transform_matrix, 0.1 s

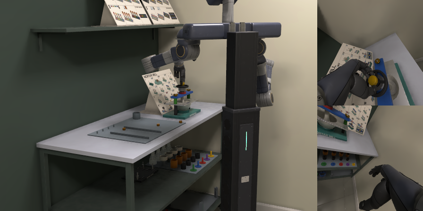R 354 -398 151, 0 0 -100, 100 0 0, 84, tips 15 -3 124, 23 96 125, 7 96 125, -10 40 66, -22 39 60. L 604 0 222, 0 0 -100, -86 50 0, 27, tips 15 -24 125, 24 -68 126, 6 -66 126, -10 -40 66, -21 -39 60. Base. Camera -1967 1197 644, 91 -36 -20, -37 -93 -1
right matrix: 0.002 1.000 0.000 0.354 1.000 -0.002 0.000 -0.398 0.000 0.000 -1.000 0.151; gripper: 0.084; thumb: 0.015 -0.003 0.124; index: 0.023 0.096 0.125; middle: 0.007 0.096 0.125; ring: -0.010 0.040 0.066; little: -0.022 0.039 0.060
left matrix: -0.503 -0.864 0.003 0.604 -0.864 0.503 0.002 0.000 -0.003 -0.001 -1.000 0.222; gripper: 0.027; thumb: 0.015 -0.024 0.125; index: 0.024 -0.068 0.126; middle: 0.006 -0.066 0.126; ring: -0.010 -0.040 0.066; little: -0.021 -0.039 0.060
base: 0.000 0.000 0.000

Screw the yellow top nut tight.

right matrix: 0.002 1.000 0.000 0.354 1.000 -0.002 -0.001 -0.399 -0.001 0.000 -1.000 0.151; index: 0.023 0.097 0.125; little: -0.021 0.039 0.060
left matrix: -0.503 -0.864 0.002 0.604 -0.864 0.503 0.002 0.000 -0.003 0.000 -1.000 0.221; gripper: 0.012; thumb: 0.014 -0.024 0.125; index: 0.024 -0.067 0.126; middle: 0.006 -0.060 0.126
